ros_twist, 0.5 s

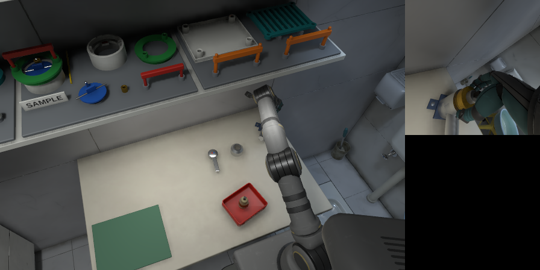R 628 -180 109, 0 0 -100, 32 -95 -1, 52, tips 14 6 104, 18 71 105, 3 71 106. Base. Camera -10 374 1053, 54 -21 -81, -34 -94 1

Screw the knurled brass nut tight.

twist: {linear: {x: -0.002, y: 0.001, z: -0.002}, angular: {x: 0.00, y: 0.01, z: 1.96}}
gripper: {position: 0.054}
thumb: {thumb_x: -0.001, thumb_y: 0.002, thumb_z: 0.001}
index: {index_x: 0.000, index_y: -0.004, index_z: 0.002}
middle: {middle_x: -0.001, middle_y: -0.003, middle_z: 0.000}
cmd_vel: {linear: {x: 0.000, y: 0.000}, angular: {z: 0.000}}
